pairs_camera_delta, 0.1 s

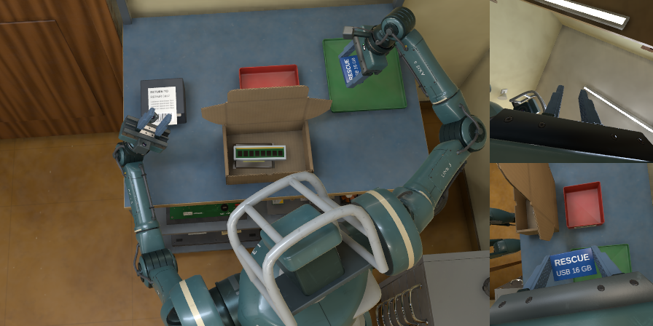R 263 -238 1551, -41 37 83, -19 -93 32, 73. L -196 -106 1390, 48 -39 -79, -87 -32 -37, 30. Base. Camera 2466, 1 -33 -94

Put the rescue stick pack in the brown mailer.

R: position x=-29 y=+33 z=-32 rotation rx=-0.3 ry=+1.4 rz=+2.1 grip=-4 | L: position x=+13 y=+0 z=+7 rotation rx=+4.9 ry=-8.6 rz=-0.6 | base forward=+0 left=+0 turn_left=+0.0
